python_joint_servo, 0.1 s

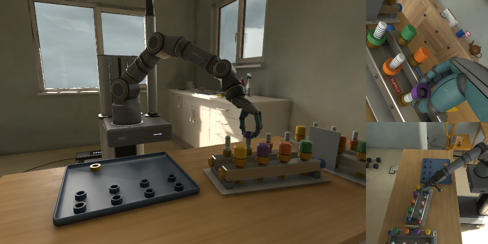R joints -43 40 -16 77 -8 30 30, 570 293 132, 0 0 -100, 98 18 0, 25, tips 13 19 104, 20 56 105, 5 58 105. Torso joints 573. Base. Camera 1085 -155 307, -90 39 -21, 40 92 0
arm.servo_j([-0.755, 0.697, -0.278, 1.347, -0.140, 0.520, 0.518])
arm.gripper.move(0.025)
arm.move_thumb(0.013, 0.019, 0.104)
arm.move_index(0.020, 0.056, 0.105)
arm.move_middle(0.005, 0.058, 0.105)
torso.move(0.573)
base.move(0.000, 0.000, 0.000)

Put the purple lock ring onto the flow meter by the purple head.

arm.servo_j([-0.758, 0.727, -0.282, 1.362, -0.142, 0.478, 0.532])
arm.gripper.move(0.010)
arm.move_thumb(0.014, 0.032, 0.101)
arm.move_index(0.019, 0.050, 0.104)
arm.move_middle(0.005, 0.051, 0.103)
